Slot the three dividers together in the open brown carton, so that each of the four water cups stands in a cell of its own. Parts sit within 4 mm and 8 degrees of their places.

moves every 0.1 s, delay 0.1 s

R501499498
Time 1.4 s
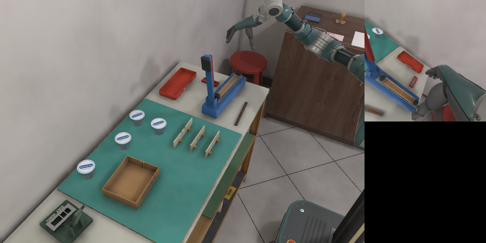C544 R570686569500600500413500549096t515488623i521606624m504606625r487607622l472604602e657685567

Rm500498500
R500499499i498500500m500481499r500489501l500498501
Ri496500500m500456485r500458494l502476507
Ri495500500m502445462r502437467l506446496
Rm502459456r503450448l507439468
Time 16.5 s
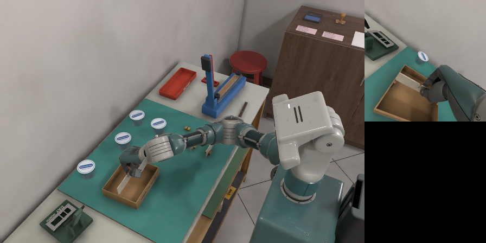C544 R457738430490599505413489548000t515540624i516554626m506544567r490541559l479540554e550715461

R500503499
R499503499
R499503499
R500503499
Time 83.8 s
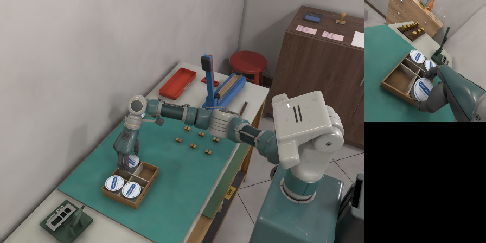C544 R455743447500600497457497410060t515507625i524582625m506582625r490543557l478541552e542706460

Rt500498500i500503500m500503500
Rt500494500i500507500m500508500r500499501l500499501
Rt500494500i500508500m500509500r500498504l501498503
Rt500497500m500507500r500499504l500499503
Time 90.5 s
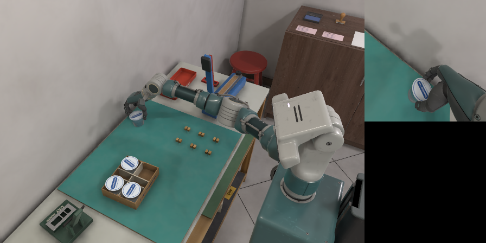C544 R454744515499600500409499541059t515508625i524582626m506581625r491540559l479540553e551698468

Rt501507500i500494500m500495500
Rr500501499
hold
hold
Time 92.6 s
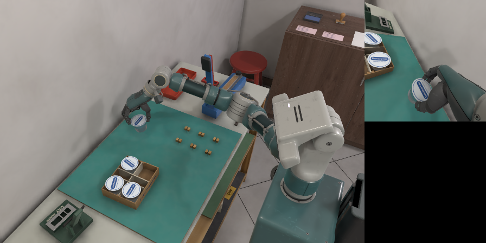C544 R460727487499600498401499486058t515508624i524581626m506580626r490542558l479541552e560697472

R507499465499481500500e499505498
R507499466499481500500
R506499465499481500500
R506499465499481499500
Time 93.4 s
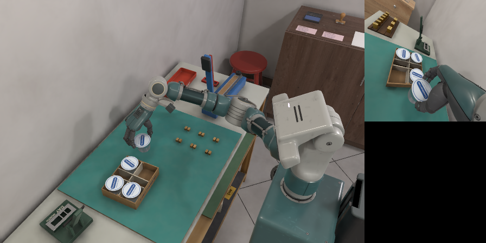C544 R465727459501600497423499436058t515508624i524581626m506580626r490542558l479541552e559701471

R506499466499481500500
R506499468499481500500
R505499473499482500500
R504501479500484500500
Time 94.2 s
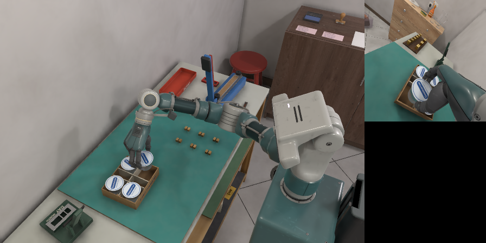C544 R468729438503600496458497409058t515508624i524581626m506580626r490542557l479541552e552704466

hold
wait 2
R500499499
R500500499
hold
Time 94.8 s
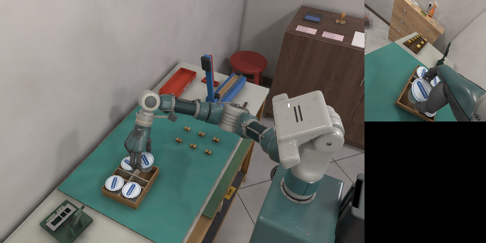C544 R469729437503600496457497410058t515508624i524581626m506580626r490542557l479541552e552705466

R500500499
hold
hold
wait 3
R500510498500500499500e500501500
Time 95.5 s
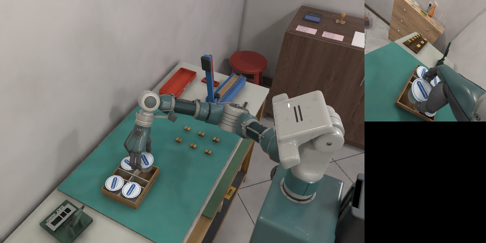C544 R469730437503600496457497410058t515508624i524581626m506580626r490542557l479541552e552705466

R500520498
R500526498
R500525498t500506500i499496499m501497499
R501520498t500502500i500499500m500499500
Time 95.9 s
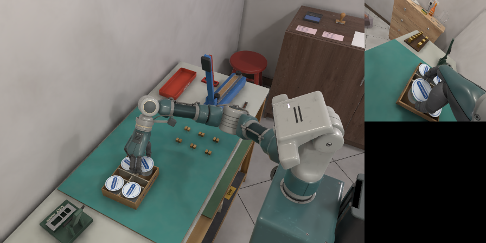C544 R468737437504600496457498410058t515508624i524581626m506580626r490542557l479541552e553707466

R501512498t500499500i500501500m500501500
R500505499t500499500i500501500m499501500
R500501499t500498500i500502500m500502500
Rt500498500i500503500m500503500
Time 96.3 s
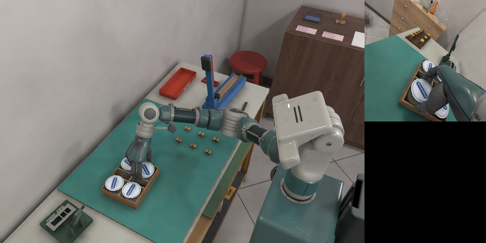C544 R468743437504600495457497410061t515506624i524582626m506581626r490542557l479541552e553710465

Rt500494500i500507500m500507500r500500501l500500501
Rt500493500i500509500m500510500r500498503l500500503
Rt500495500r500497504l500499503
Rr500499505l500500503
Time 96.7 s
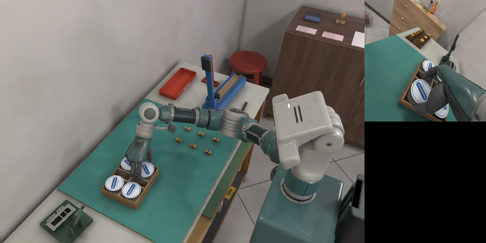C544 R468743437504600496457498410073t515500624i524589626m506588626r490541559l478541553e553710465

R500493499t500501500r500500504l501498503
R500484499t500500501i500502499m500503499r500501503l501498503
R499472499t500494500i500507500m500508500r500500502l501499503
R498463500t500489499i500512499m500513500r500500502l500500502
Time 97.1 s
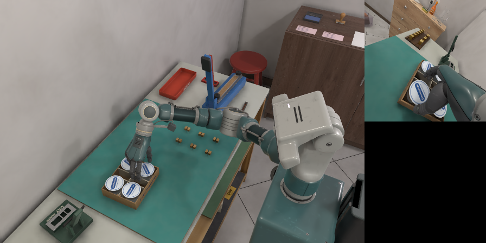C544 R468740437504600496458498410079t515499624i524593626m506593626r490540564l479539558e553708465

R492459504501500500500i500510499m500511500
R484460510502500501500
R478464514503500502500
R478470514503500502500
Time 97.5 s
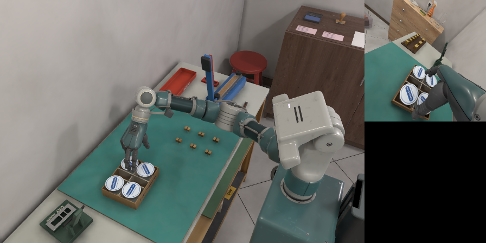C544 R465724440503600497457498410096t515488623i524605624m506606625r490540566l479539560e547701465

R482478511502500502500
R488484507
R494491503501500501500
R498496501
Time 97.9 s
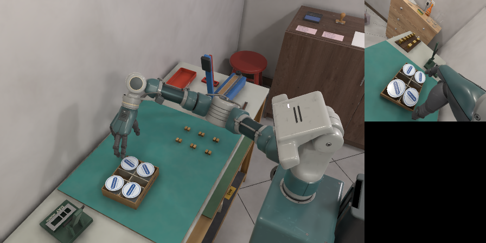C544 R457714445501600499457499409096t515488623i524606624m506606625r490540566l479539560e539693462

hold
hold
hold
hold
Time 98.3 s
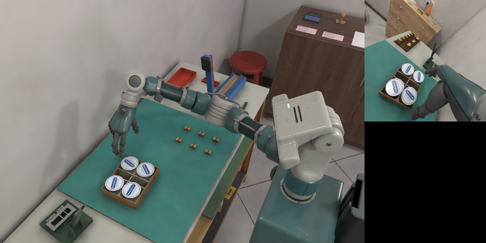C544 R456713446500600500457500409096t515488623i524606624m506606625r490540566l479539560e539692462

hold
hold
hold
hold
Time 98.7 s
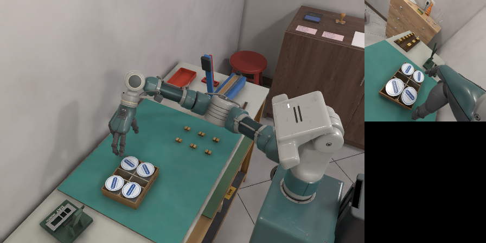C544 R456713446500600500457500409096t515488623i524606624m506606625r490540566l479539560e539692462

done
